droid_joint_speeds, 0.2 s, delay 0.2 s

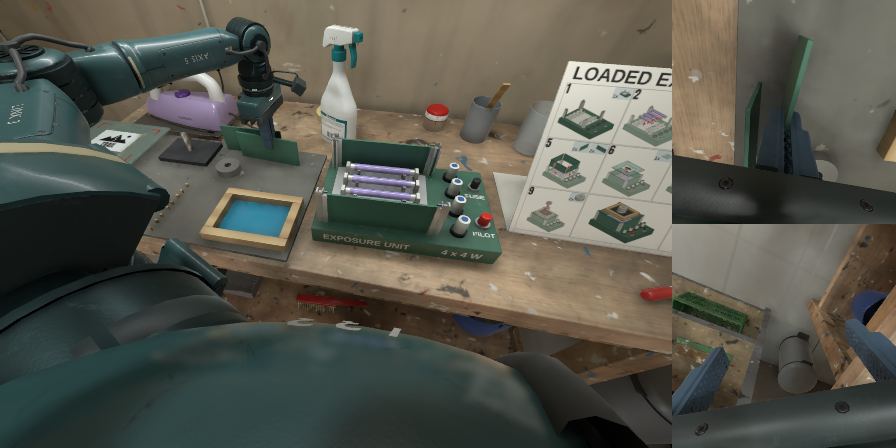R joints 109 92 -89 131 -78 106 -110, 290 -366 162, 1 -1 -100, 49 87 0, 110. L joints 91 74 -93 82 -90 88 -62, 452 502 64, 0 0 -100, -94 -34 0, 3. Torso joints 387. Base. Head 36 50. Camera 92 45 430, 52 38 -77, 59 -81 0

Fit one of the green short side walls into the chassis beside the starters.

[0.00, 0.00, 0.00, 0.00, 0.00, 0.00, 0.00, 0.00, 0.28, -0.12, 0.23, 0.10, 0.04, 0.50, -0.07, 1.00, 0.001, 0.000, 0.000, 0.00, 0.00, 0.00]
